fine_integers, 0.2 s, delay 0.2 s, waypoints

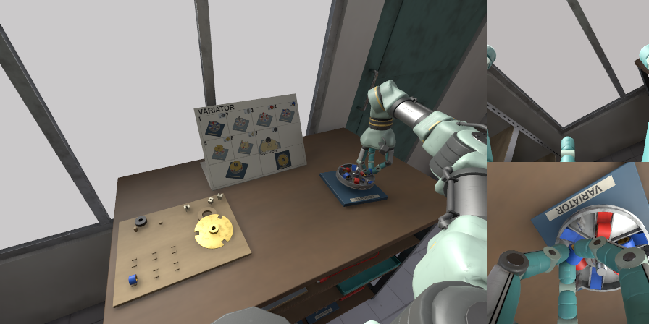R 372 -698 110, -19 -4 -98, 96 20 -19, 9, tips 0 -7 145, 14 8 146, -12 6 146. L 398 390 413, 98 -20 -7, -21 -98 -5, 142, tips 0 82 147, 71 -41 147, -71 -41 147. Base. Head -30 36. Camera 100 -44 548, 70 -40 -59, -50 -87 0
37165,-69751,11005,-19010,-23387,2262,870,0,-734,14524,1404,765,14550,-1221,626,14553,39770,38970,41297,22090,-2847,20670,14210,0,8202,14657,7109,-4105,14653,-7110,-4102,14653,0,0,0,-5193,6265

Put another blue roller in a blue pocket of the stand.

37264,-69578,11005,-18996,-23401,2275,0,0,-138,14171,427,409,14061,-121,326,14053,39770,38974,41313,22076,-2839,20680,14210,0,8201,14656,7110,-4105,14652,-7112,-4103,14652,19,70,5,-5175,6267
